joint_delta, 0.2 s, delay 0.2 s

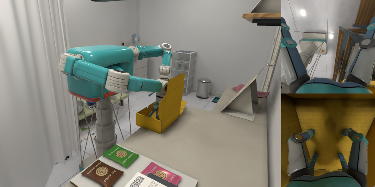R joints 86 20 -86 80 -93 75 123, 449 -4 815, 0 1 -100, -69 72 1, 89, tips 0 -51 123, 51 0 123, 0 51 123, -51 0 123. L joints 65 83 -84 136 -103 73 115, 294 331 826, -6 5 -100, 69 72 -1, 126, tips 0 101 103, 101 0 103, 0 -101 103, -100 0 104. Torso joints 406. Base. Camera 857 -855 1327, -51 79 -34, 84 55 2

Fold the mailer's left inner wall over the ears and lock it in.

R495495494497494495503499i502500501m500499500r499500500 L580472549508614591532500t500500500i500500500m500500499r497500497
